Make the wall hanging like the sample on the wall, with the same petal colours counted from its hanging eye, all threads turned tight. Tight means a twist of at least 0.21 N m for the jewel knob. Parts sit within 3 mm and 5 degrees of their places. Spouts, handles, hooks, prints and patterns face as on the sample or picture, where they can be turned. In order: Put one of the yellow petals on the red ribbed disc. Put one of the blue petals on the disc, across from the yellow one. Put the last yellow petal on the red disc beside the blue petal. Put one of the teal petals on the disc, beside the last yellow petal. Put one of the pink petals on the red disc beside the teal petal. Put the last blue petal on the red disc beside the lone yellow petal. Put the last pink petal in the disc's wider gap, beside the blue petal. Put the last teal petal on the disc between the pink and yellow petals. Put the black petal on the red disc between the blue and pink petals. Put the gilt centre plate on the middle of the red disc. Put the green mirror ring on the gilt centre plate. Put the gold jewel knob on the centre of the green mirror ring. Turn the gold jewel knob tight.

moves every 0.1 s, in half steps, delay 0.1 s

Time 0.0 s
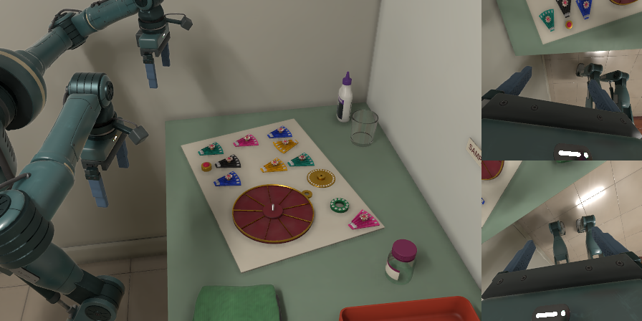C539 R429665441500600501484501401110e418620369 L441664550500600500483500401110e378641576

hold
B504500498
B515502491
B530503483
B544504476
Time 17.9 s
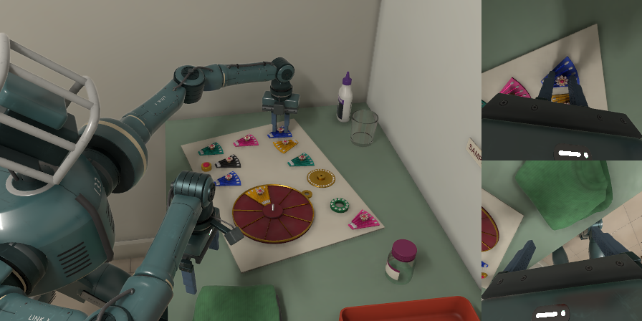C539 R472704419500600501467501406110e448660350 L525737587500600500597500475027e458672555

L500500500500500500497
hold
L500500500500500500497
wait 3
L500494500
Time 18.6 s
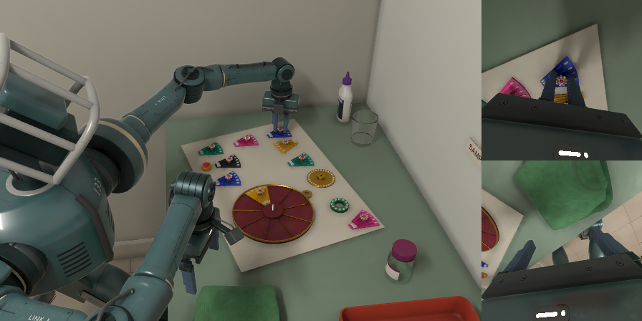C539 R472704419500600501467501406110e448660350 L525737587500600500597500475021e458672555

L500484500
L498468496500504500500
L497458488500508500500
L492462464500524500500
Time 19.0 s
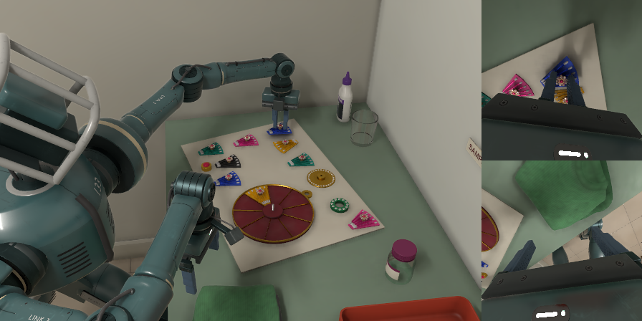C539 R472704419500600501467501406110e448660350 L525732587500600500596500473021e457672555

L487472437500542500500
L484484419500554500500
L482494411500560500500
L480500409500562500500
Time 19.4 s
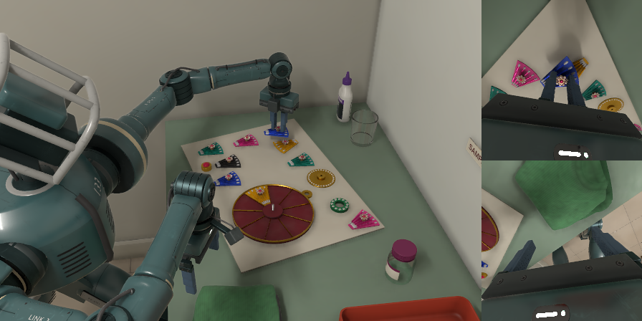C539 R472704419500600501467501406110e448660350 L522726572500600500582500443021e449678560

L480500409500564500500
L480500407498564500500
L480500407498562502500
L480500409500562502500
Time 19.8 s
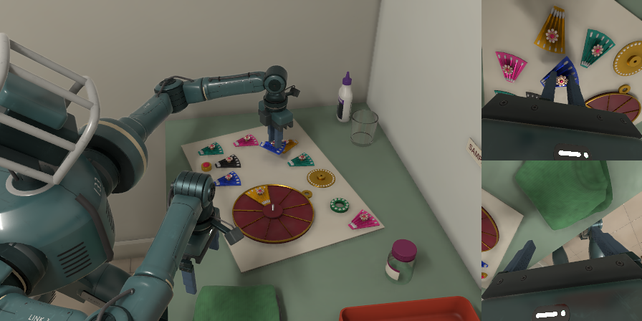C539 R472704419500600500467500406110e448660350 L518726552501600501547500412021e445685561

L480500407500564500500
L480502409498564500500
L480500407498564502500
L480500407500562502500
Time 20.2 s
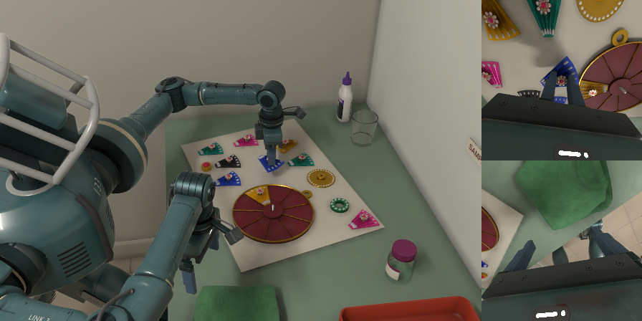C539 R472704419500600500467500406110e448660350 L514726532500600501501501400021e445684561

L480500409500562500500
L480500409498562500500
L482500409498562500500
L482500409500562500500
